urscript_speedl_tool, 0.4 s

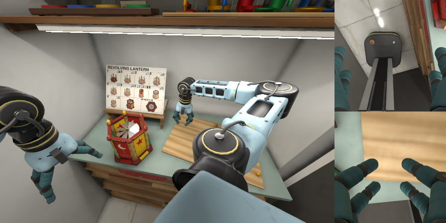R 89 479 500, 0 100 0, 95 0 -31, 29, tips 19 -23 131, 19 23 131, -19 22 131, -19 -22 131. L -263 344 158, 0 100 0, 50 0 86, 112, tips 19 66 131, 19 -66 131, -19 -66 131, -19 66 131. Base. Head -60 39. Camera 1458, 0 63 77, 100 0 0

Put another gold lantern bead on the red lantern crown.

speedl(in_tool([0.095, 0.233, 0.093, 0.01, 0.00, 0.18]), a=5) # right
rq_move(188) # right
set_thumb([0.000, 0.000, 0.000]) # right
set_index([0.000, 0.000, 0.000]) # right
set_middle([0.000, 0.000, 0.000]) # right
set_ring([0.000, 0.000, 0.000]) # right
speedl(in_tool([0.000, 0.000, 0.000, 0.00, 0.00, 0.00]), a=5) # left
rq_move(0) # left
set_thumb([0.000, 0.000, 0.000]) # left
set_index([0.000, 0.000, 0.000]) # left
set_middle([0.000, 0.000, 0.000]) # left
set_ring([0.000, 0.000, 0.000]) # left
set_base([0.000, 0.000, 0.000])
set_head([0.00, 0.00])
